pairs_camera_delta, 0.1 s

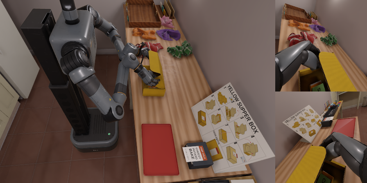R 128 -78 1037, 72 16 68, 24 86 -46, 0, tips 17 40 123, 24 54 124, 6 55 125, -13 54 121. L 114 -250 1178, 76 53 38, -9 66 -74, 0, tips 16 -39 123, 24 -52 124, 6 -53 123, -13 -53 120. Base. Camera 1743, 6 -62 -78

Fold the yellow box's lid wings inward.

R: position x=-11 y=+9 z=+9 rotation rx=+0.6 ry=+6.0 rz=-6.0 thumb thumb_x=+6 thumb_y=+29 thumb_z=-14 index index_x=-1 index_y=-15 index_z=-6 middle middle_x=+0 middle_y=-9 middle_z=-4 ring ring_x=+0 ring_y=-5 ring_z=-1 | L: position x=-12 y=+10 z=+10 rotation rx=+1.1 ry=+7.0 rz=-3.6 thumb thumb_x=+5 thumb_y=-26 thumb_z=-11 index index_x=-1 index_y=+15 index_z=-7 middle middle_x=+0 middle_y=+7 middle_z=-4 ring ring_x=+0 ring_y=+3 ring_z=-1 | base forward=+0 left=+0 turn_left=+0.0
